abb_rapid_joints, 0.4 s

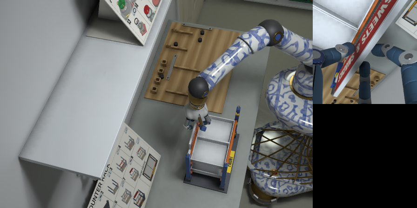R joints -22 41 32 72 -24 71 55, 491 364 284, 6 1 -100, 100 0 6, 27, tips 0 -25 146, 17 10 146, -17 10 146. Torso joints 578. Base. Camera 307 1147 1684, 21 -50 -84, -96 -28 -8
MoveAbsJ [-22.2,40.6,32.2,71.5,-23.8,71.1,54.8], vmax, fine, tool0;
g_MoveTo 27.4;
Set_thumb [0.0,-25.4,146.4];
Set_index [17.1,9.9,146.3];
Set_middle [-17.4,9.8,145.9];
Set_torso [577.9];
Set_base [0.0,0.0,0.0];

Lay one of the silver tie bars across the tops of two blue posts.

MoveAbsJ [-21.8,38.0,31.9,69.0,-21.9,75.4,56.3], vmax, fine, tool0;
g_MoveTo 31.3;
Set_thumb [0.0,-23.8,146.4];
Set_index [20.6,12.1,146.3];
Set_middle [-20.6,12.1,146.1];
Set_base [0.0,0.1,0.0];
